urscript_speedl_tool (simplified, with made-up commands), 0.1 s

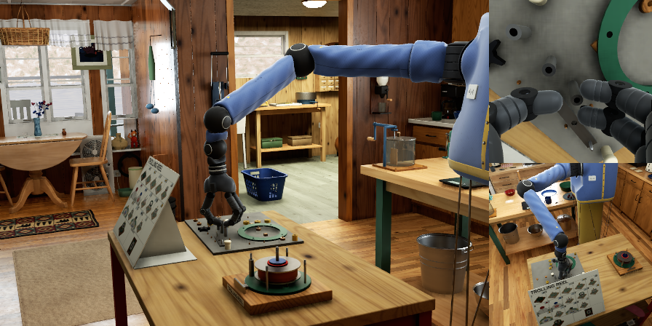R -84 509 1777, 7 100 -4, 91 -8 -41, 16, tips 0 -20 159, 15 18 160, -15 18 160. Base. Camera 1396, 0 17 99, 100 3 0

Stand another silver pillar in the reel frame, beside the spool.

speedl(in_tool([0.002, 0.000, 0.011, 0.00, 0.00, 0.00]), a=5)
rq_move(228)
set_thumb([0.000, 0.000, 0.000])
set_index([0.000, 0.000, 0.000])
set_middle([0.000, 0.000, 0.000])
set_base([0.000, 0.000, 0.00])
